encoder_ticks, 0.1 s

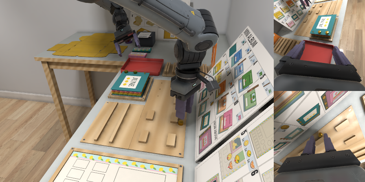R joints -6 47 -19 79 -56 -37 -39, 297 -444 53, -1 0 -100, -93 -38 1, 31. L joints 16 29 -48 70 -59 8 143, 325 57 107, -13 -82 -55, -82 41 -40, 94. Torso joints 773. Base. Camera -50 -876 463, 34 79 -52, 90 -43 -5
1979,2587,1829,2951,1412,1626,1606,31,2229,2380,1499,2849,1376,2144,3678,94,773,0,0,2048

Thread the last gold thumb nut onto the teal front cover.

1979,2586,1828,2951,1416,1624,1606,31,2229,2380,1499,2849,1376,2144,3679,94,773,0,0,2048
